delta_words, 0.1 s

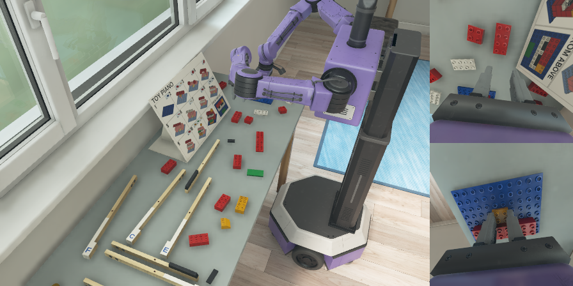R 236 1007 1548, 0 100 0, -40 0 -92, 24. L 104 950 1395, 0 100 0, -92 0 39, 38. Base. Camera 1763, -1 66 75, 100 1 0

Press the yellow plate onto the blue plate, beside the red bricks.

R down 1 tipaway 0 close 24 L left 2 down 1 away 1 tipaway 0 B500500500
